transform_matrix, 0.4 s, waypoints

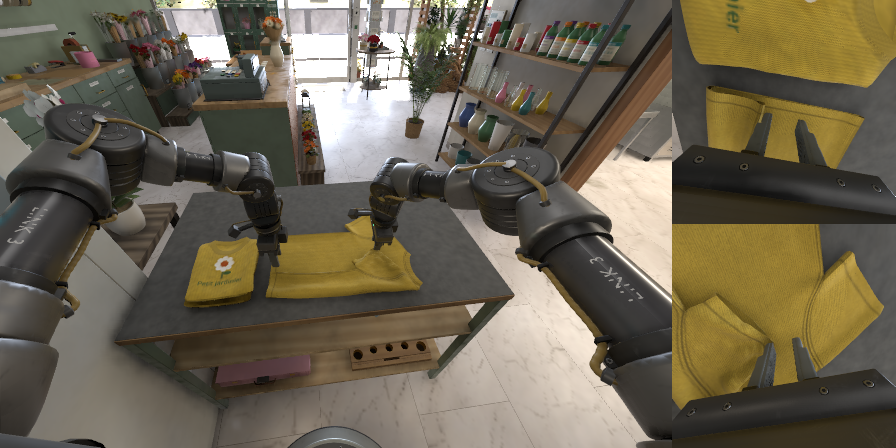R 670 -71 831, 20 3 -98, 97 15 20, 25. L 569 228 843, 0 -1 -100, 99 15 0, 33. Base. Camera 133 8 1403, 73 7 -68, 10 -100 0
right matrix: -0.154 0.968 0.198 0.670 0.988 0.151 0.028 -0.071 -0.003 0.200 -0.980 0.831; gripper: 0.025
left matrix: -0.153 0.988 0.000 0.569 0.988 0.153 -0.005 0.228 -0.005 -0.001 -1.000 0.843; gripper: 0.033
base: 0.000 0.000 0.000

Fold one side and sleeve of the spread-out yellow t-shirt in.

right matrix: -0.154 0.967 0.205 0.685 0.988 0.151 0.029 -0.068 -0.002 0.207 -0.978 0.831
